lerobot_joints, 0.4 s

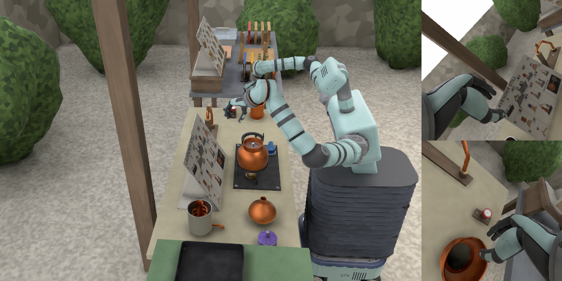R joints 68 103 -58 84 118 -72 38, 536 -548 832, -27 7 -96, 93 -25 -28, 29, tips 12 18 104, 18 60 105, 3 61 105. L joints 120 77 -52 83 126 -100 45, 610 245 1160, 16 -8 -98, -89 42 -18, 33, tips 13 -17 104, 18 -62 106, 3 -63 106. Torso joints 105. Base. Camera 572 1501 1922, 9 -82 -57, -100 -9 -2
{"right_j1.pos": 68.2, "right_j2.pos": 102.9, "right_j3.pos": -58.0, "right_j4.pos": 84.0, "right_j5.pos": 118.0, "right_j6.pos": -72.0, "right_j7.pos": 38.1, "right_grip.pos": 37, "right_thumb_x.pos": 12.5, "right_thumb_y.pos": 18.3, "right_thumb_z.pos": 104.4, "right_index_x.pos": 17.9, "right_index_y.pos": 60.0, "right_index_z.pos": 105.4, "right_middle_x.pos": 2.9, "right_middle_y.pos": 60.7, "right_middle_z.pos": 105.4, "left_j1.pos": 119.7, "left_j2.pos": 77.1, "left_j3.pos": -51.7, "left_j4.pos": 82.6, "left_j5.pos": 126.0, "left_j6.pos": -99.7, "left_j7.pos": 44.7, "left_grip.pos": 41, "left_thumb_x.pos": 12.5, "left_thumb_y.pos": -16.6, "left_thumb_z.pos": 104.4, "left_index_x.pos": 17.6, "left_index_y.pos": -62.0, "left_index_z.pos": 105.7, "left_middle_x.pos": 3.2, "left_middle_y.pos": -62.6, "left_middle_z.pos": 105.6, "t1.pos": 104.6, "forward.pos": 0.0, "left.pos": 0.0, "turn_left.pos": 0.0}

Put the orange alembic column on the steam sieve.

{"right_j1.pos": 67.1, "right_j2.pos": 101.9, "right_j3.pos": -58.4, "right_j4.pos": 84.0, "right_j5.pos": 116.5, "right_j6.pos": -70.0, "right_j7.pos": 38.1, "right_grip.pos": 25, "right_thumb_x.pos": 12.5, "right_thumb_y.pos": 23.3, "right_thumb_z.pos": 104.4, "right_index_x.pos": 17.9, "right_index_y.pos": 55.0, "right_index_z.pos": 105.4, "right_middle_x.pos": 3.9, "right_middle_y.pos": 55.7, "right_middle_z.pos": 105.4, "left_j1.pos": 119.7, "left_j2.pos": 77.0, "left_j3.pos": -51.7, "left_j4.pos": 82.6, "left_j5.pos": 126.0, "left_j6.pos": -99.7, "left_j7.pos": 44.7, "left_grip.pos": 41, "left_thumb_x.pos": 12.6, "left_thumb_y.pos": -16.2, "left_thumb_z.pos": 105.0, "left_index_x.pos": 17.6, "left_index_y.pos": -62.1, "left_index_z.pos": 105.7, "left_middle_x.pos": 3.2, "left_middle_y.pos": -62.7, "left_middle_z.pos": 105.5, "t1.pos": 104.6, "forward.pos": 0.0, "left.pos": 0.1, "turn_left.pos": 0.0}
